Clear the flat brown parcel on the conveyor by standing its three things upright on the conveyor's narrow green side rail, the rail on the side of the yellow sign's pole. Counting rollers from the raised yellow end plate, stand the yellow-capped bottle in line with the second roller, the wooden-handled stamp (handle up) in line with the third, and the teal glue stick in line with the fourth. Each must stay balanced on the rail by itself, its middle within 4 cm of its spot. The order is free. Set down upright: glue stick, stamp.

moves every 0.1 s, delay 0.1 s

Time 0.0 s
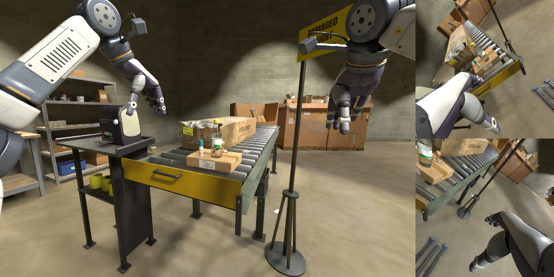C510 R580510344500600500546500589096t515488623i521606624m504606625r487607622l472604602e586514260 L457501364500600500454500411096t515512623i521394624m504394625r487393622l472396602e409514305

hold
R500498500 L500498500
R500492500e500492500 L500492500e500492500
R500484500e501484500 L500484500e500484500
R500476500e499476500 L500476500e500476500
R500471500e494473501 L500471499e503473500
R499471500e494473501 L500471500e504473500
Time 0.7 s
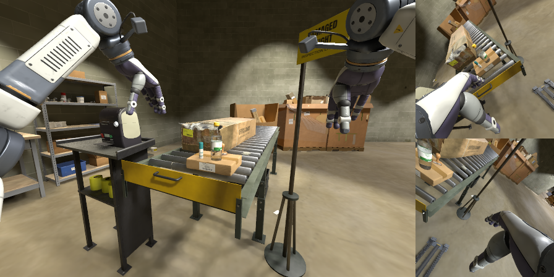C510 R580509344500600500546500589096t515488623i521606624m504606625r487607622l472604602e584512260 L457500365500600500454500411096t515512623i521394624m504394625r487393622l472396602e409513305

R500474500e498475500 L500474500e502475500
R500477500e500477500 L500477500e500477500
R501478500e501478500 L500478500e499478500
R500477500e500477500 L500477500e500477500
R500478500e502477500 L500478500e499478500
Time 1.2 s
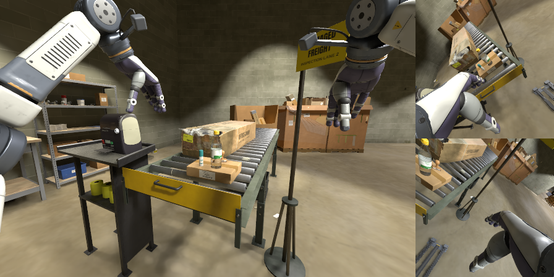C510 R580508344500600500546500589096t515488623i521606624m504606625r487607622l472604602e584512260 L457499364500600500454500411096t515512623i521394624m504394625r487393622l472396602e410512305

R500479500e503477499 L500479500e498478500
R500484500e508481499 L500484500e495481500
R500491500e507489500 L500491500e496489500
hold
hold
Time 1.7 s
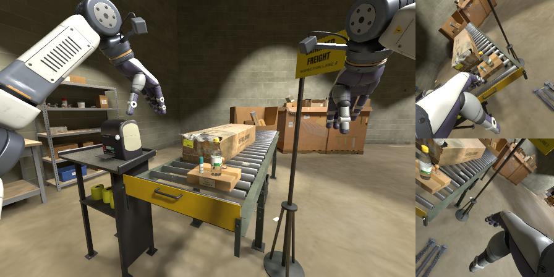C510 R579510344500600500546500589096t515488623i521606624m504606625r487607622l472604602e586514260 L457501364500600500454500411096t515512623i521394624m504394625r487393622l472396602e408515305

hold
hold
hold
B501500500
B507500500
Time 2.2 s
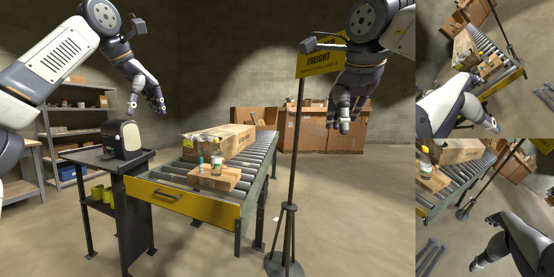C510 R579510344500600500546500589096t515488623i521606624m504606625r487607622l472604602e586514260 L457501364500600500454500411096t515512623i521394624m504394625r487393622l472396602e409515305

B516500500
B526500500
B535501500
B543501501
B551500501
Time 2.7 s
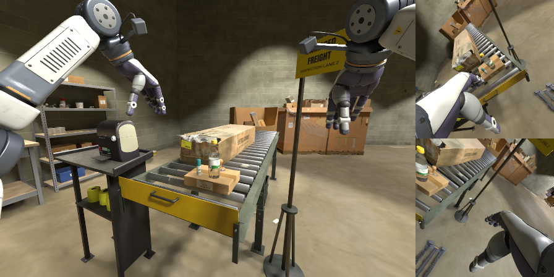C510 R579510344500600500546500589096t515488623i521606624m504606625r487607622l472604602e587514263 L457501364500600500454500411096t515512623i521394624m504394625r487393622l472396602e410515307

B558500501
B563501500
B567501501
B570501501
B571501501
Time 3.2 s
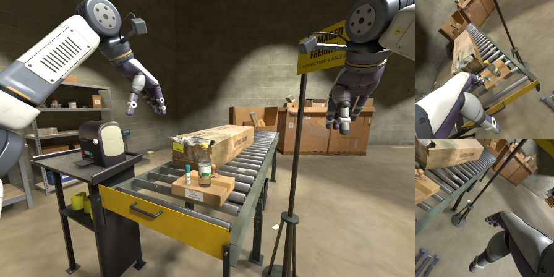C510 R579510344500600500546500589096t515488623i521606624m504606625r487607622l472604602e587514263 L457501364500600500454500411096t515512623i521394624m504394625r487393622l472396602e410515308

B572500500
B571500501
B570501501
B566501501
B561500500
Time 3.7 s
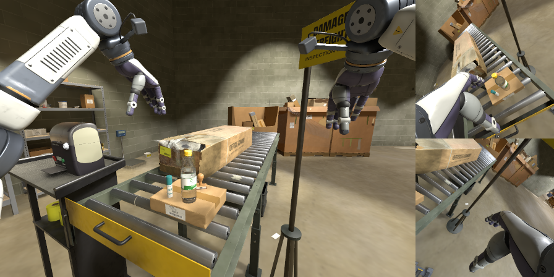C510 R579510344500600500546500589096t515488623i521606624m504606625r487607622l472604602e587514263 L457501364500600500454500411096t515512623i521394624m504394625r487393622l472396602e410514308

B555500500
B548500501
B540500501
B530500500
B521500500
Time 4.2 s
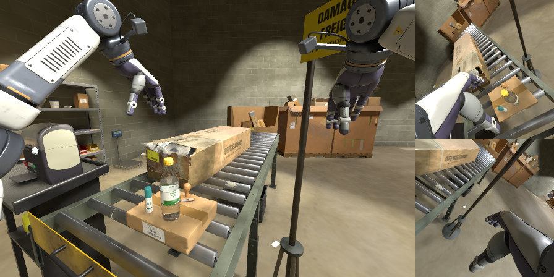C510 R579510344500600500546500589096t515488623i521606624m504606625r487607622l472604602e586514260 L457501364500600500454500411096t515512623i521394624m504394625r487393622l472396602e409514305

B512500500
hold
hold
hold
hold
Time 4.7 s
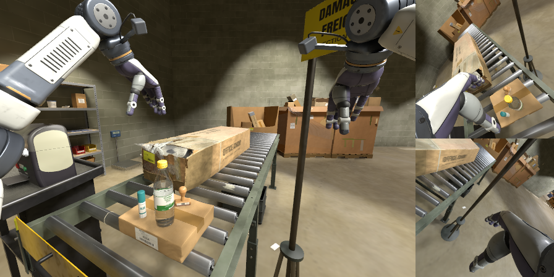C510 R579510344500600500546500589096t515488623i521606624m504606625r487607622l472604602e586514260 L457501364500600500454500411096t515512623i521394624m504394625r487393622l472396602e409514305

hold
hold
hold
hold
L501505502500502500500t500496501i500504501m500505500r500505500l500503502
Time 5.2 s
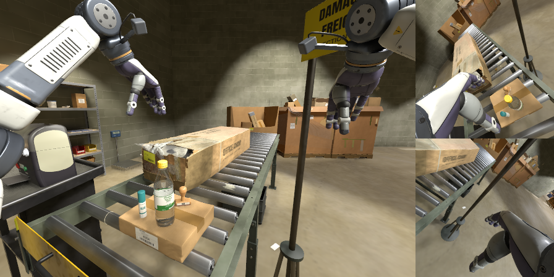C510 R579510344500600500546500589096t515488623i521606624m504606625r487607622l472604602e586514260 L457501364500600500454500411096t515512623i521394624m504394625r487393622l472396602e409514305

L503512504500504500500t500489501i500512501m500512500r500512500l500509505
L506525509500508500500i500514501m500512500r500512500
L509536512500512500500t500487500i500512500m500512500r500512500l501509504
L512547511500515500500t500488500i500511500m500512500r500512500l501510503
L514551506500517500500t500495501i500502500m500502500r500507500l501506502e482530507
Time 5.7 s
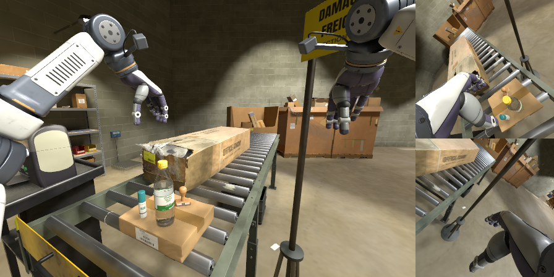C510 R579510344500600500546500589096t515488623i521606624m504606625r487607622l472604602e586514260 L459511368500600500444500417073t515498624i521410626m504409625r488408622l472406608e404523309

L513549500500515500500t501481499i500510499m500506499r500506500l500506501e482528504
L511541496500512499500t500493500i500502500m500502500e484524502
L507528496500508499500t501479497i500511499m500507499r500502500e489517501
L503517498t499506500i500498500m500502500
L501508499
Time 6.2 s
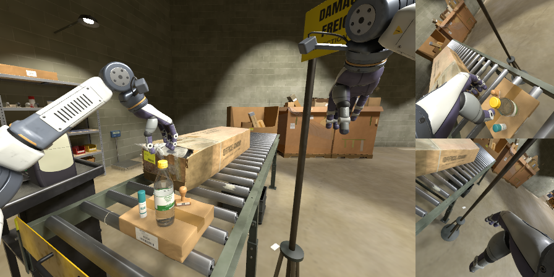C510 R579510344500600500546500589096t515488623i521606624m504606625r487607622l472604602e586514260 L464531368500600500428500431044t516478624i521421625m504417625r488416622l473414609e398533310

Lm500499501
Lt500505500
hold
hold
L500504501t500495500i500505500m500505500r500505500l500505500
L500509501
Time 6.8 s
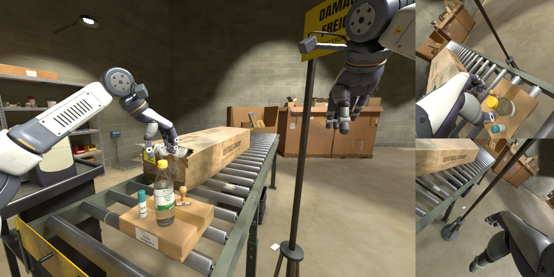C510 R579510344500600500546500589096t515488623i521606624m504606625r487607622l472604602e585514260 L465532367500600500428500431057t515489624i521417625m504417626r488416622l473415609e397534310

L499516501499501500500t500495500i500505500m500505500r500505500l500504500
L499519501t500497500i500502500m500501500r500503500l500503500
L499517501t501485498i500508499m500504499l500502500
L500513500t500495500i500503500m500502500
Lt501485497i500509499m500506499r500501500
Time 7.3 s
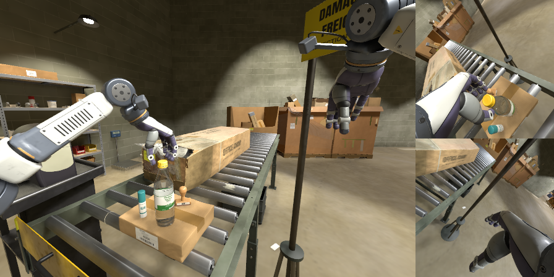C510 R579510344500600500546500589096t515488623i521606624m504606625r487607622l472604602e586514260 L464539368500600499427500431038t515478624i521426625m504423625r488422622l473421609e395538309

Lt500507501i500497501m500500501
L500500500m500499500
Lt499510501
hold
Lt500495500i500506500m500505500r500505500l500504500
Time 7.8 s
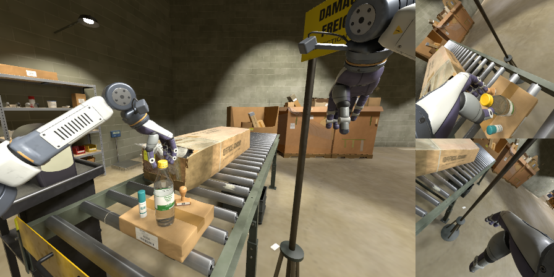C510 R579510344500600500546500589096t515488623i521606624m504606625r487607622l472604602e585514260 L464541368500600499427500431043t515482624i521424626m504424625r488423622l473421609e394539309

Lm500505500
Li500506500m500505500r500505500l500504500
Lt500496500i500506500m500505500r500505500l500505500
Lt500496500i500506500m500505500r500505500
Lt500496500i500506500m500505500r500505500l500505500
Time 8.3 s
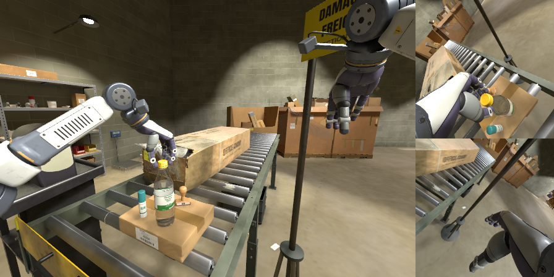C510 R579510344500600500546500589096t515488623i521606624m504606625r487607622l472604602e585514260 L464541368500600499427500431029t515476624i521432626m504431625r488430622l472427609e394539309

Lt500499500i500501499m500505500r500505500l500505500
Lt500499500i500503499m500501500r500507500l500508500
Lt500489497i500507498m500501499l500507500
Lt501479494i500512497m500503498
Lt502474492i499514496m500506498
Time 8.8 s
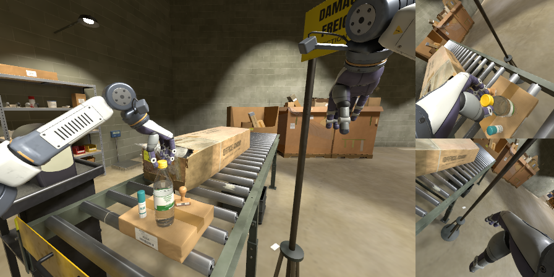C510 R579510344500600500546500589096t515488623i521606624m504606625r487607622l472604602e585514260 L464540368500600499427500431025t515474624i521435626m504433625r488439622l472437609e394539309

Lt502477493m500507498
Li499515496r500501500l500501500
L500499500t503478493i499516495m501508497
L500498500
L501496500
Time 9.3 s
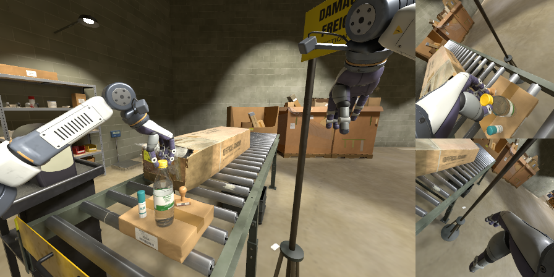C510 R579510344500600500546500589096t515488623i521606624m504606625r487607622l472604602e585514260 L464540368500600499427500431023t515473624i521435626m504433625r488440622l472439609e394538309

L504493498500502500500
L508489495500503500500
L513486491501505500500
L520483488501507500500
L527483484500509500500e513484503
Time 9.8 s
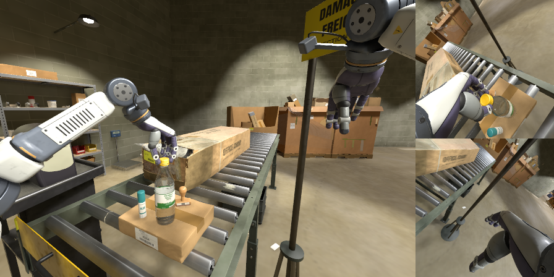C510 R579510344500600500546500589096t515488623i521606624m504606625r487607622l472604602e586514260 L468537366500600500424500435023t515473624i521435626m504433625r488440622l472439609e397535310

L535486480500511500500e515482504
L541491476500513500500e516485505
L545497473500515500500e517488507
L546504472500515500500e517491508
L546512473500515500500e515494509
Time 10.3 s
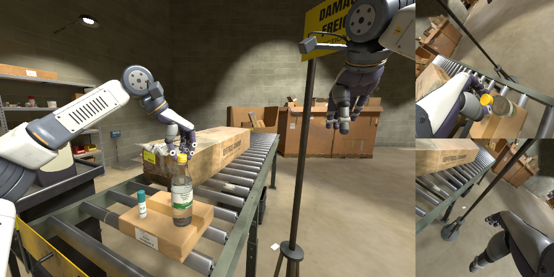C510 R580510344500600500546500589096t515488623i521606624m504606625r487607622l472604602e585514260 L486533355500600500412500452023t515473624i521435626m504433625r488440622l472439609e405528313

L543521475500515500500e514498510
L539527478500514500500e512502510
L534530481500513500500e510505510
L528530485500511499500e508506509
L521527488500509499500
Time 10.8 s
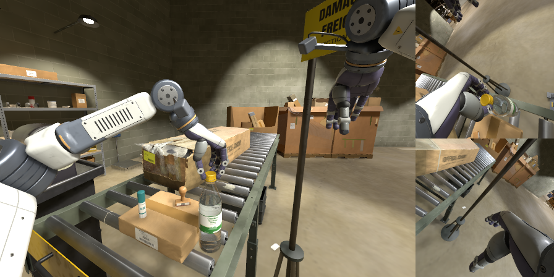C510 R579510344500600500546500589096t515488623i521606624m504606625r487607622l472604602e586514260 L505545344499600500403499474023t515473624i521435626m504433625r488440622l472439609e411529318

L515522491500507499500
L509516494500505500500
L505510497
L502506499500501500500
L501502499
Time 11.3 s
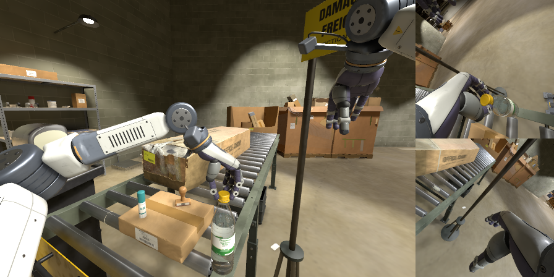C510 R579510344500600500546500589096t515488623i521606624m504606625r487607622l472604602e586514260 L511554341500600500402500483023t515473624i521435626m504433625r488440622l472439609e412532320

hold
hold
hold
hold
Lt504477492m500508497
